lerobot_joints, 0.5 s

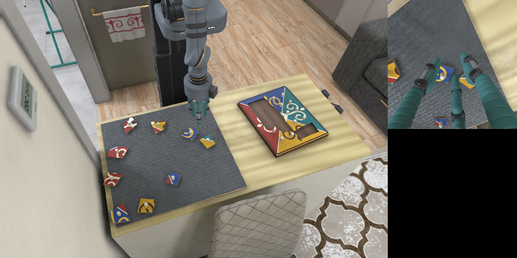R joints 21 -18 36 133 8 11 -28, 492 -63 79, 3 3 -100, -20 98 2, 44. Torso joints 887. Base. Camera 1136 -298 921, -56 19 -81, 31 95 0
{"j1.pos": 21.1, "j2.pos": -18.1, "j3.pos": 36.0, "j4.pos": 133.1, "j5.pos": 8.0, "j6.pos": 10.7, "j7.pos": -27.9, "grip.pos": 34, "t1.pos": 887.3, "forward.pos": 0.0, "left.pos": 0.0, "turn_left.pos": 0.0}

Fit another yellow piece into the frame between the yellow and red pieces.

{"j1.pos": 37.2, "j2.pos": -15.7, "j3.pos": 39.2, "j4.pos": 131.3, "j5.pos": -1.8, "j6.pos": 10.5, "j7.pos": -51.6, "grip.pos": 34, "t1.pos": 887.3, "forward.pos": 0.0, "left.pos": 0.0, "turn_left.pos": 0.0}
